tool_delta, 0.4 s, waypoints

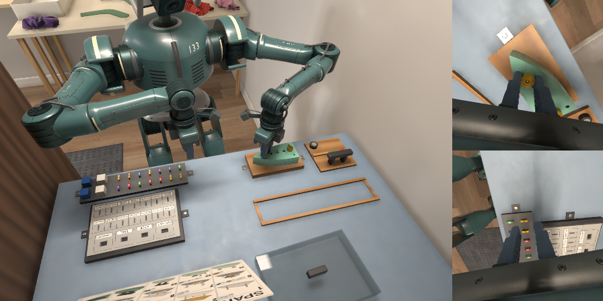R -113 592 527, -1 100 0, 35 1 -94, 23. L 135 669 597, 0 100 0, 59 0 81, 20. Base. Camera 743, 0 74 67, 100 0 0

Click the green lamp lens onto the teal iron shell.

R500500500 L500500498500500500515 B500500500
